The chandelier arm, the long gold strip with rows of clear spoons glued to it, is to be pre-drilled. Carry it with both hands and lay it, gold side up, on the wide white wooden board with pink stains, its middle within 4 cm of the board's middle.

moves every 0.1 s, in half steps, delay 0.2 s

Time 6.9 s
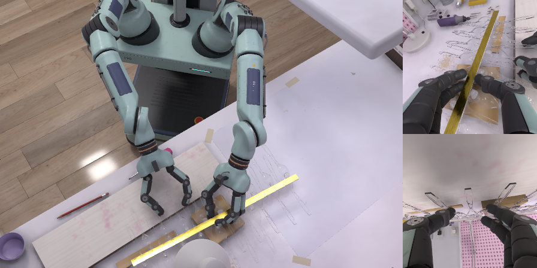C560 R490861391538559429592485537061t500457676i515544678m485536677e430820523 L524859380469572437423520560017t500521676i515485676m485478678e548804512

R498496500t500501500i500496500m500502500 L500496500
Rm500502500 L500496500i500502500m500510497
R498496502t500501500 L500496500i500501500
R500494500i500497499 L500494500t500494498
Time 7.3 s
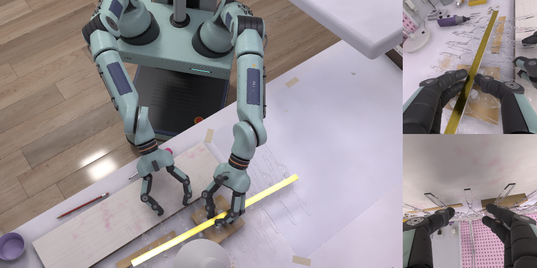C560 R490860391538559429592485537063t500456677i515544678m485539678e430819523 L524859380469572437423520560016t500521676i515486676m485478678e548805512

R500492500m500501500 L500490500i500499500m500508498
R500486502 L500486500t500495499
R500478502i500499500 L500480500t500498499i500497501m500506498
R502472500 L500474500498500502500t500497499
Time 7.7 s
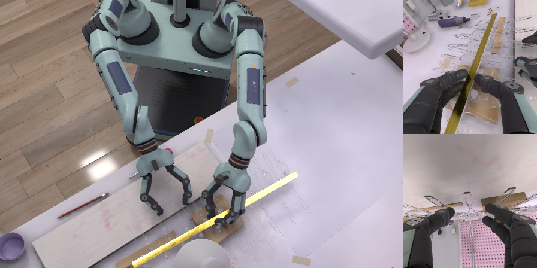C560 R490859391538559429592485537063t500455677i515542678m485540678e430819523 L524858380469572437422520560016t500520676i515487676m485478678e548804512

R502470500 L500470500t500498499i500497501m500505498
R502472502500500502500 L500472500m500506498
R500476502 L498476502t500496499i500499500m500507498
R500484500t500501500m500501500 L498484500t500495499i500502500m500508498
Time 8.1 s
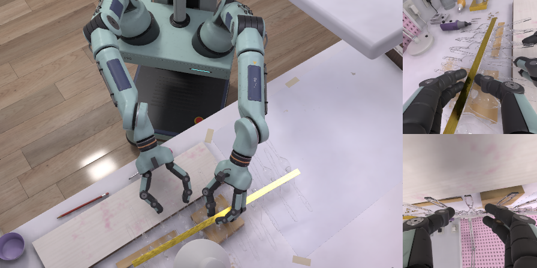C560 R490854391538559429592485537063t500455677i515542678m485540678e431819523 L524853380469571437422519560017t500521676i515484677m485478678e548804512

Rt500500499i500502500m500503500 L498492500t500494498i500502499m500509497
hold
Lt500496499i500501500m500507498
Rt500501500 Li500499500
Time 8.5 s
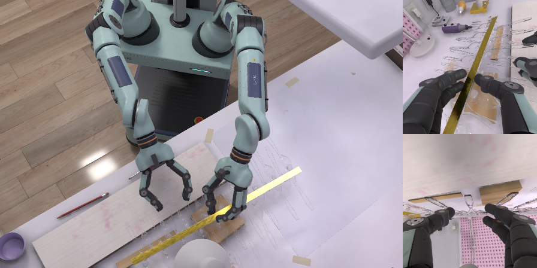C560 R490851391538559429592486537064t500455677i515542678m485541678e433819523 L524849380469571437422519560017t500520676i515484677m485478679e547804512

R500498500500500498500t500498500i500503500m500503500 Lt500497499
R500496500501500494500t500498501
R502494500503500491500 Lt500498499i500499501m500506498
R502494498505498491500
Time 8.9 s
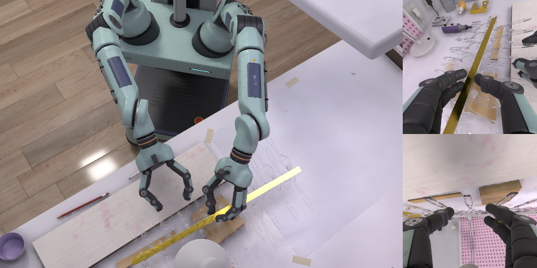C560 R490850391539559429592485537068t500453676i515544678m485544678e433819523 L524849380469571437422519560017t500521676i515485676m485478679e547804512

R502496498503498493500 Lt500497499m500507497
Lm500507498
hold
hold
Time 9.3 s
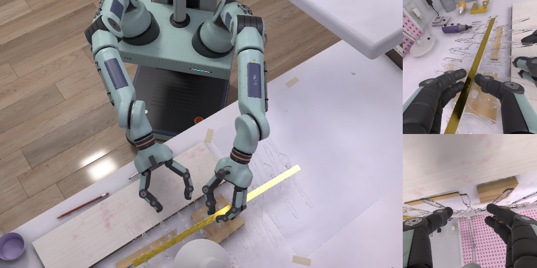C560 R490850390542558431590479537072t500451677i515545678m485545678e432821522 L524849380469571437422519560017t500521676i515484677m485479678e547804513

Rt500502499
Rt500500499i500497500m500497500
Ri500495500m500495500
hold
